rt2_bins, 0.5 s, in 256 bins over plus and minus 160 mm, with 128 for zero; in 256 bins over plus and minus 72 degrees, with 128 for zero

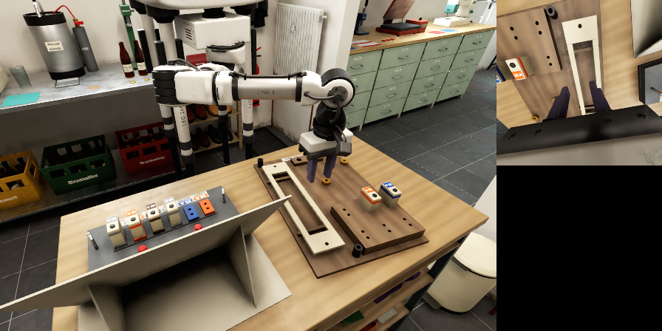R 735 -1 159, -1 1 -100, -17 -98 0, 38. Base. Camera 1094 -418 579, -69 41 -60, 51 86 -1

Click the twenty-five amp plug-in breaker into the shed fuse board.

0 168 214 123 129 128 124 167 128 128 128
